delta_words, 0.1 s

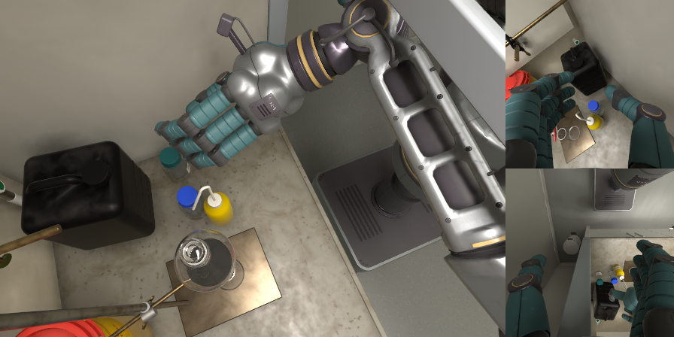R 142 365 592, 0 100 0, 37 0 -93, 202, tips 0 -119 232, 37 116 235, 0 116 235, -37 116 235. L -127 508 302, -83 56 -8, 14 35 92, 69, tips 0 50 232, 37 -47 235, 0 -47 235, -37 -48 234. Camera 1786, -1 93 38, 100 2 0

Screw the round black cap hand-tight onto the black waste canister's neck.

done
